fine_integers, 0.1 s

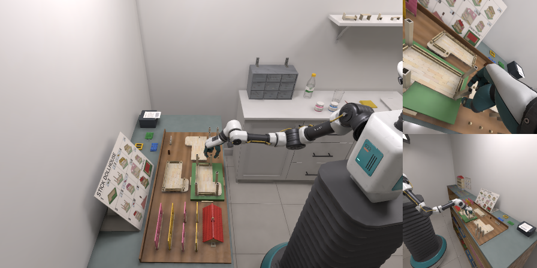R 527 -483 110, 5 -1 -100, 97 -23 5, 16, tips 15 25 125, 15 69 125, 7 44 72, -10 41 63, -22 40 58. Base. Camera 761 529 1119, -13 -76 -63, -99 17 0
52667,-48321,10957,24419,19218,485,1643,1501,2472,12461,1511,6876,12528,663,4354,7158,-1027,4083,6339,-2222,4018,5766,0,0,0

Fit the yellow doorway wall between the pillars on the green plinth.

52693,-48325,12007,24420,19217,487,1607,1503,2483,12462,1500,6818,12519,661,4360,7291,-1027,4083,6539,-2117,4019,5831,-8,20,0
